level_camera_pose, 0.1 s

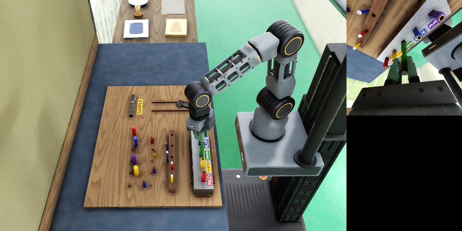R 93 917 759, 11 99 -8, 59 0 81, 16. Base. Camera 1088, -1 73 68, 100 1 0
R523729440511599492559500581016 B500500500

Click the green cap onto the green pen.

R523732440512599492559500581000
